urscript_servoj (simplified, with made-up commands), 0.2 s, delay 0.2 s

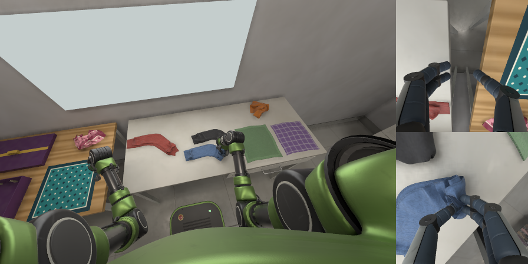R joints 8 -6 105 22 -79 131, 442 -250 854, -14 -12 -98, -75 -64 18, 0, tips 0 -9 146, 12 5 147, -12 5 148. L joints 25 1 100 -36 -82 -118, 440 455 883, 0 0 -100, 3 100 0, 42, tips 0 30 145, 12 -29 147, -12 -29 147. Torso joints 708. Base. Head -11 57. Camera 101 -13 1701, 53 -10 -84, -19 -98 0
right: servoj([0.1429, -0.1085, 1.8283, 0.3913, -1.3750, 2.2790])
right: rq_move(255)
right: set_thumb([0.000, -0.009, 0.146])
right: set_index([0.012, 0.005, 0.147])
right: set_middle([-0.012, 0.005, 0.148])
left: servoj([0.4287, 0.0255, 1.7428, -0.6212, -1.4357, -2.0516])
left: rq_move(170)
left: set_thumb([0.000, 0.030, 0.145])
left: set_index([0.012, -0.029, 0.147])
left: set_middle([-0.012, -0.029, 0.147])
set_torso([0.708])
set_base([0.000, 0.000, 0.0000])
set_head([-0.1883, 0.9955])

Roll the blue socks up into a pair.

right: servoj([-0.0264, 0.0639, 1.6250, 0.1378, -1.5133, 2.4621])
right: set_thumb([0.000, 0.018, 0.130])
right: set_index([0.012, -0.015, 0.136])
right: set_middle([-0.012, -0.017, 0.135])
left: servoj([0.4293, 0.0250, 1.7436, -0.6206, -1.4356, -2.0521])
left: rq_move(169)
